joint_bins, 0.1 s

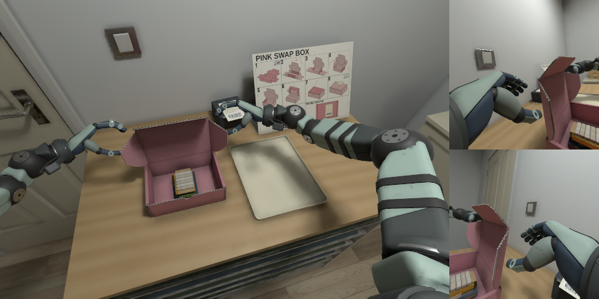R joints 92 43 51 66 -42 -37 -33, 614 -143 188, -4 86 -51, 75 37 55, 53, tips 12 7 104, 18 72 105, 3 72 106, -10 72 102. L joints 90 48 59 70 -32 -40 -39, 610 159 191, -4 -86 -51, -76 36 -55, 53, tips 12 -6 104, 18 -72 106, 3 -71 105, -11 -72 102. Torso joints 765. Base. Head -14 49. Camera 132 -19 636, 64 -16 -75, -25 -97 0

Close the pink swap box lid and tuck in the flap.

129 128 128 129 129 129 128 166 128 128 128 128 128 128 128 128 128 128 128 128 129 127 128 129 129 129 128 167 128 128 128 128 128 128 128 128 128 128 128 128 128 128 128 128 128 128
